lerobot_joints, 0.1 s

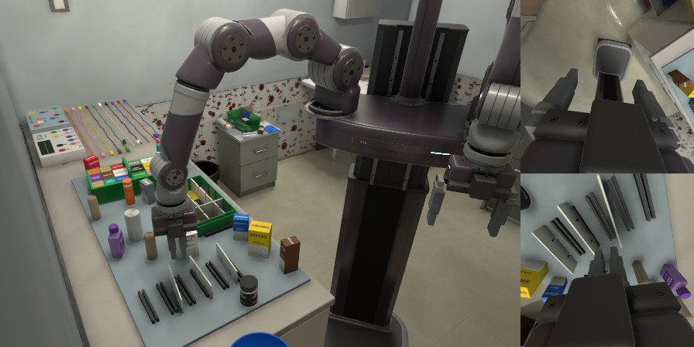R joints 41 58 21 79 -2 22 -72, 384 -474 106, -1 -1 -100, 53 -85 0, 13. L joints -18 11 24 122 0 23 18, 336 100 299, 0 0 -100, 0 -100 0, 94. Torso joints 867. Base. Camera 977 -102 718, -83 -24 -50, -29 96 2
{"right_j1.pos": 41.1, "right_j2.pos": 58.3, "right_j3.pos": 21.2, "right_j4.pos": 78.6, "right_j5.pos": -1.6, "right_j6.pos": 22.1, "right_j7.pos": -71.9, "right_grip.pos": 14, "left_j1.pos": -17.8, "left_j2.pos": 10.9, "left_j3.pos": 23.7, "left_j4.pos": 122.0, "left_j5.pos": -0.2, "left_j6.pos": 23.5, "left_j7.pos": 17.9, "left_grip.pos": 100, "t1.pos": 866.9, "forward.pos": 0.0, "left.pos": 0.0, "turn_left.pos": 0.0}

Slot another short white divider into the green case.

{"right_j1.pos": 37.1, "right_j2.pos": 63.2, "right_j3.pos": 18.2, "right_j4.pos": 72.1, "right_j5.pos": -0.3, "right_j6.pos": 26.4, "right_j7.pos": -78.3, "right_grip.pos": 14, "left_j1.pos": -17.8, "left_j2.pos": 10.8, "left_j3.pos": 23.7, "left_j4.pos": 122.1, "left_j5.pos": -0.1, "left_j6.pos": 23.4, "left_j7.pos": 17.9, "left_grip.pos": 100, "t1.pos": 866.9, "forward.pos": -0.1, "left.pos": -0.1, "turn_left.pos": 0.0}
